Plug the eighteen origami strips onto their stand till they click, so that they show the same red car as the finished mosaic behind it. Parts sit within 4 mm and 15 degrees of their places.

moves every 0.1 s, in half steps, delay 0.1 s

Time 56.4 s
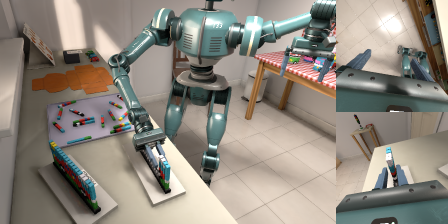C531 R501629386544534416411499454024e449583496 L618565430500600501405500531110e667514486

hold
hold
hold
R500500500500500500485
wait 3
R500502500
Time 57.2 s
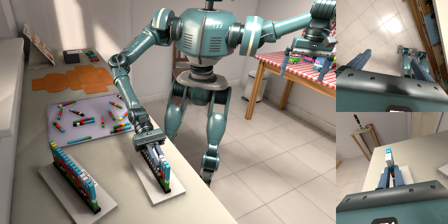C531 R501629386544534416411499454014e449583496 L618565430500600501405500531110e667514486

R500504500500500500495
R500506500
R500508500
R500510498
hold
hold
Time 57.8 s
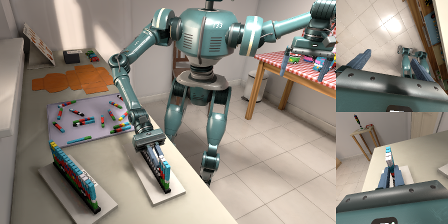C531 R501630386544533416411500454014e449582495 L618565430500600500405500531110e667514486

R500502498500500500500
hold
hold
hold
R500500500
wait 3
